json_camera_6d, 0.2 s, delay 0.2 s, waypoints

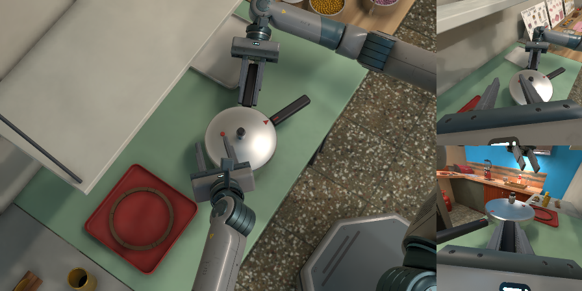R 80 -122 1471, -16 98 -10, -98 -15 9, 28. L -13 1 1265, -16 -54 83, 98 -21 5, 55. Base. Camera 2251, -3 -38 -92
{"right": {"position": [0.080, -0.122, 1.471], "rotation": [-0.078, -0.113, -0.991, -0.984, -0.150, 0.094], "gripper": 0.028}, "left": {"position": [-0.013, 0.001, 1.265], "rotation": [-0.149, -0.814, -0.562, 0.976, -0.212, 0.048], "gripper": 0.055}, "base": [0.000, 0.000, 0.000]}

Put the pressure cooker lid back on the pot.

{"right": {"position": [0.107, -0.114, 1.467], "rotation": [-0.145, -0.131, -0.981, -0.912, -0.367, 0.183], "gripper": 0.001}, "left": {"position": [-0.013, 0.001, 1.265], "rotation": [-0.146, -0.816, -0.559, 0.975, -0.216, 0.060], "gripper": 0.055}, "base": [0.001, 0.001, -0.001]}
